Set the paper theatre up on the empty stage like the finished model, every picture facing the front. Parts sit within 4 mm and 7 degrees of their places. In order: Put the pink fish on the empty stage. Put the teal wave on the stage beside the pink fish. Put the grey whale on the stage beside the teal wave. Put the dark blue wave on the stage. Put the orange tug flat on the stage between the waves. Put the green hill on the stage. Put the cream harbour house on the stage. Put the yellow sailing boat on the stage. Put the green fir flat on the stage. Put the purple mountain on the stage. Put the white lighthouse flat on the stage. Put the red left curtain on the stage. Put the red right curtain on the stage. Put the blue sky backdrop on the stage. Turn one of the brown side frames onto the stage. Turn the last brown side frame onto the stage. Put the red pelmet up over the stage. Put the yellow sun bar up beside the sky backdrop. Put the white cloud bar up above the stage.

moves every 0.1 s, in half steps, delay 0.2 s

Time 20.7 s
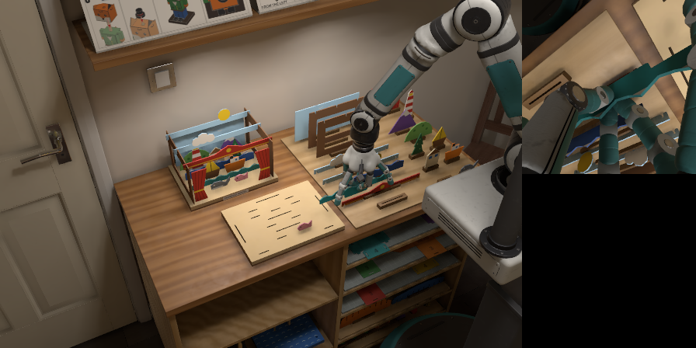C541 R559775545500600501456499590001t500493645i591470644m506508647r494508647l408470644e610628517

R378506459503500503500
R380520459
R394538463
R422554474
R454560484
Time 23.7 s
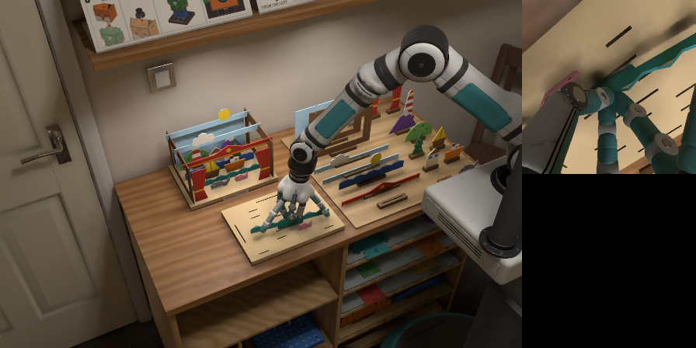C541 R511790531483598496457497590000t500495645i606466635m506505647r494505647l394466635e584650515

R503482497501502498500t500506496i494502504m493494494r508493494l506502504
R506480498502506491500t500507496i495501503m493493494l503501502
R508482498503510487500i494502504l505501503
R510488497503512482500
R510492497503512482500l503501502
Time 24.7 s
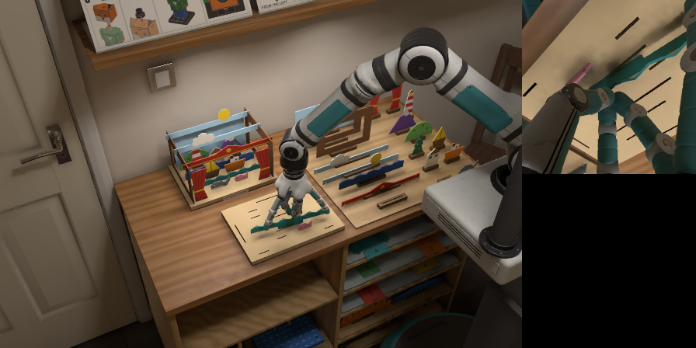C541 R514786530499600500468500595000t500495645i593470644m506506647r494505647l406469643e584650513

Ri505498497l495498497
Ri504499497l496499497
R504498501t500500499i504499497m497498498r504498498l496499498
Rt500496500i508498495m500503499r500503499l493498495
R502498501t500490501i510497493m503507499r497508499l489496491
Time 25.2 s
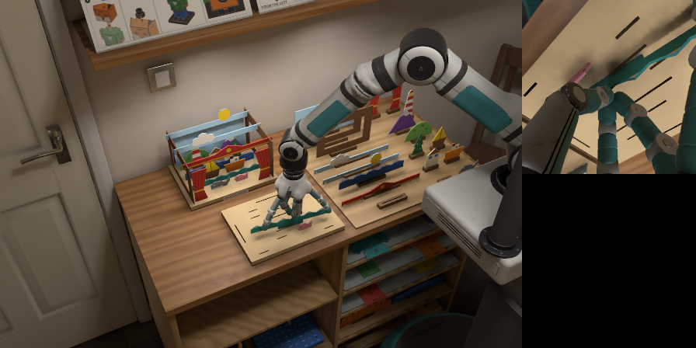C541 R513786531500600500468500595000t500494646i599468640m507506647r494506647l401468640e583650513

Rt500489501i510496492m504509499r495510500
Rt500492501m503507500r496508500l492498493
R502500499r498504501l496499496
R502506499i504499496r499501500
R504514499
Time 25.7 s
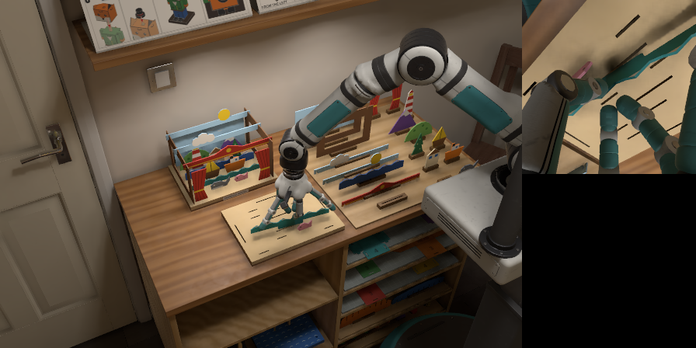C541 R514786531500600500468500595017t500483646i609464633m510513646r490514646l390464631e583650513

R504518499i504499496
R502518499
R502516499
R502514499
R502508499
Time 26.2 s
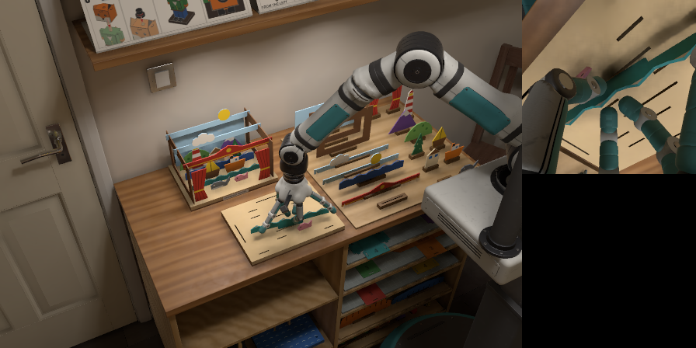C541 R514790531500600500468500595020t500482646i610464632m510515646r489514646l388464629e582653513

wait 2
Rt500501500i502499498m499499500r501499500
Rt500505500m497496500r503496500
hold
Rt500505500m497496500r503496500
Rt500505500m497496500r503496500
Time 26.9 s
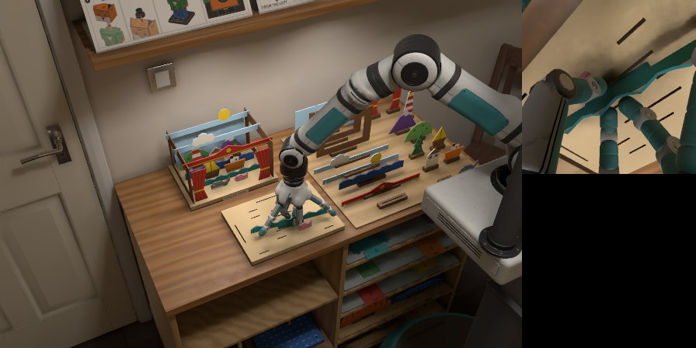C541 R514792531500600500468500595018t500483647i611464631m510514647r490514647l388464629e581654513

Rt500505500m497496500r503496500
Rt500505500m497495500r503496500
Rt500505500m496495501r504495501
Rt500500499m495494502r505495502
Rt500504497i501500499m497496496r504496496l500500501
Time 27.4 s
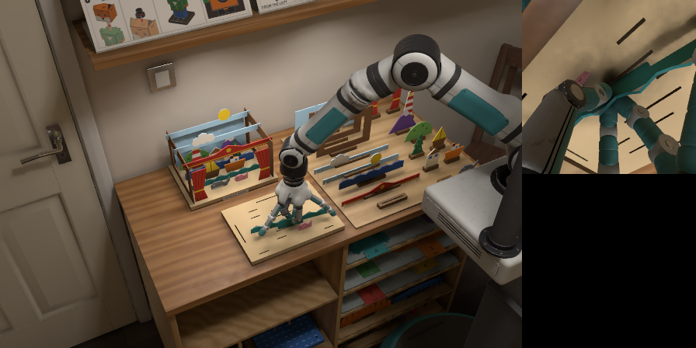C541 R514792531500600500468500595005t500491647i611464631m507509648r493508648l388464629e581654513

Rt500507495i499501501m495494493r506494493l502500502
Rt500511494i495502504m493492491r507492490l506502505
R502496499i493502506l506502505
R502492499i494502505r507491493l506502505
R502490499502498499500t500508496i496501503m493490493l506502505
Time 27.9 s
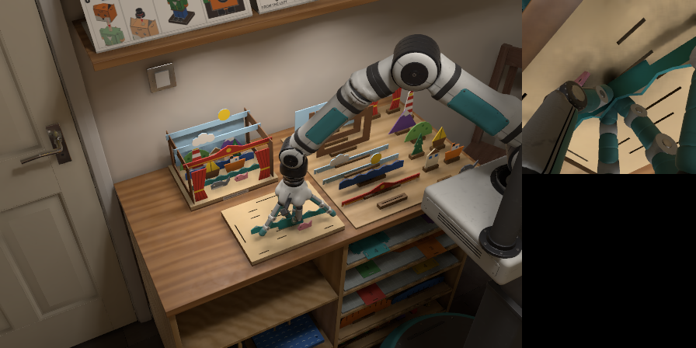C541 R514792531500600500468500595001t500493646i608465634m506507648r494507648l389464631e581654513

R499492496502494499500l506502505
R496494493502488501500i498501502l506502504
R494498493504484501500l506502504
R494500493504486501500l506502504
R498500494502492501500l507502504
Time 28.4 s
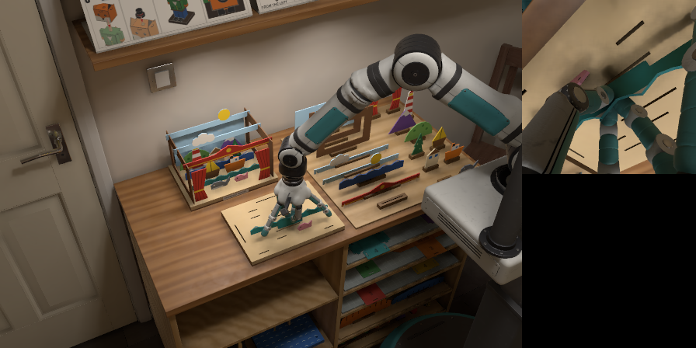C541 R513791530500600501463499593001t500494646i601467639m506508648r494508648l398467638e581654513

Rl507502504
hold
Ri501499499m492490493l505502503
hold
hold
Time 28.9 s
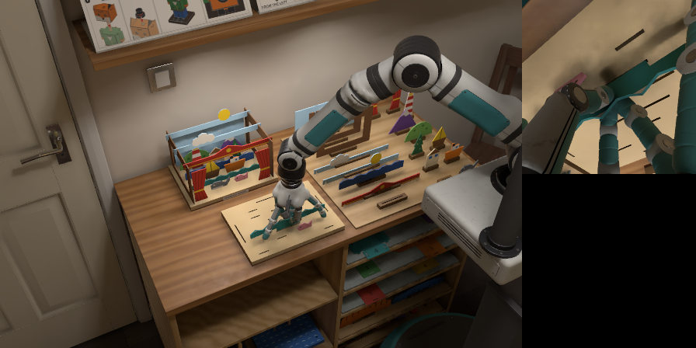C541 R512791530499600503457497590001t500494646i598468641m506508648r494508648l407470643e580654512

R501498498507500504500
R503498497513502509500
R503498497510502507500
R504500499
R502500499
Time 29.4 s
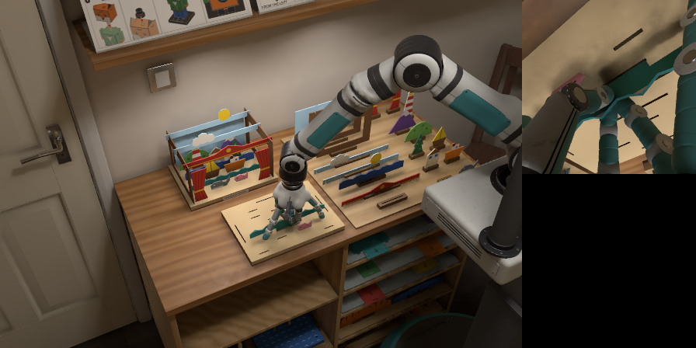C541 R512791530496600508458491590001t500494646i597468642m506508648r494508648l411471645e581653510

hold
Rt500509495r507492494
hold
hold
R504500499
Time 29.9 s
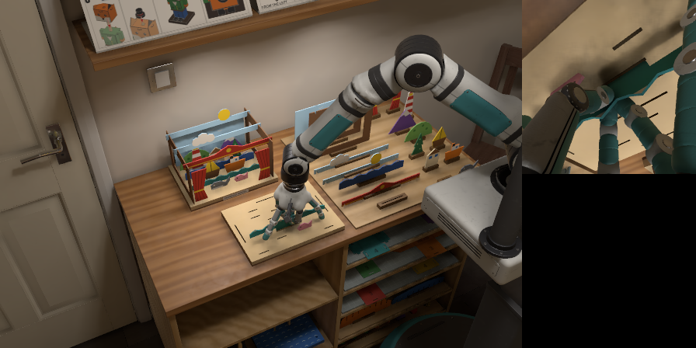C541 R512792530495599510458489590001t500494646i597468642m506508648r494508648l411471645e581652510

R503506497
R503508497
R502508499
R502506501
R502506499498498501500
